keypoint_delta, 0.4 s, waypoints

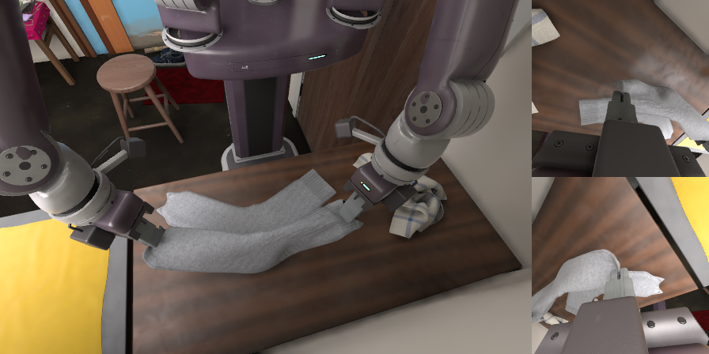R -184 412 127, 24 97 -5, -94 24 25, 2. L 157 412 173, -20 97 -15, -80 -25 -54, 3. Base. Camera 643, 1 86 51, 100 -2 0

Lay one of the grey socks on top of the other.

R452562566548474488560481485 L514561583462477475452483469 B500500500
